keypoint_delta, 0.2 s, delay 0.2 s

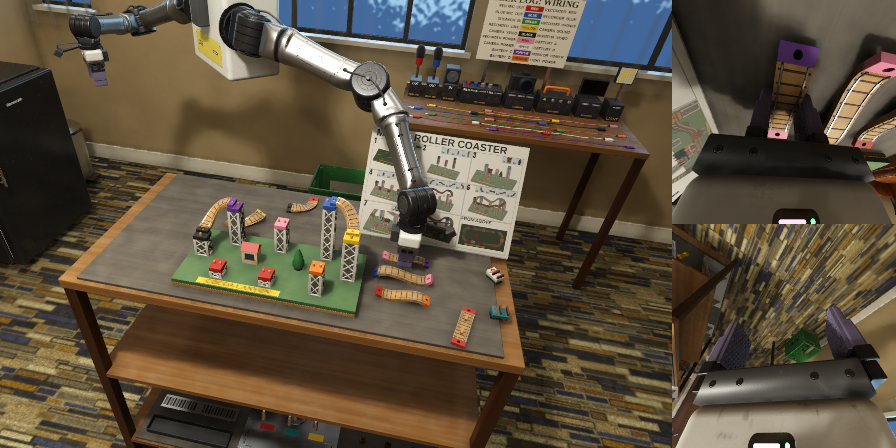R -815 574 1618, 0 100 0, -56 0 83, 94. L 229 759 918, -1 100 0, -19 0 -98, 29. Base. Camera 782, 4 58 81, 100 -6 0

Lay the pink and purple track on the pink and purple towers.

L477451501497499529494499470 B500500500
